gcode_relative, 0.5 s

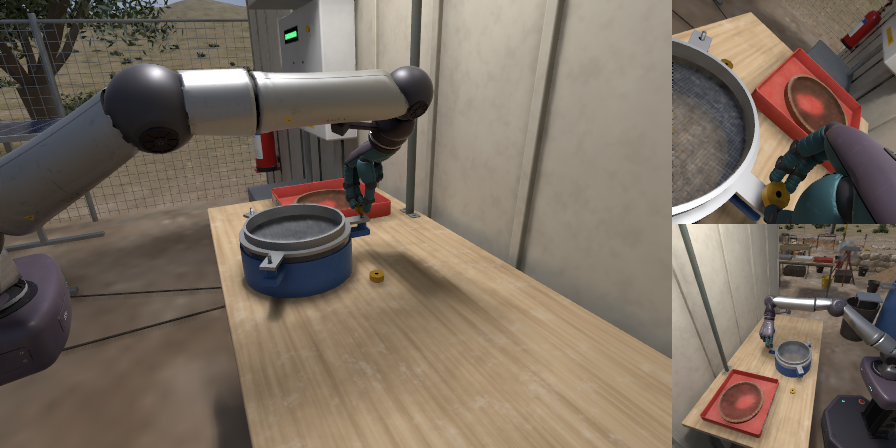R 665 -121 913, -1 0 -100, 12 99 0, 18, tips 15 30 124, 24 63 126, 6 62 125, -11 43 56, -22 41 51. Base. Camera 243 -674 1162, 50 77 -39, 83 -56 -4

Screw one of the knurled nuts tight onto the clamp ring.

G91 G1 X0.5 Y-0.2 Z-7.3 A0.0 B0.0 C0.0 S3.2
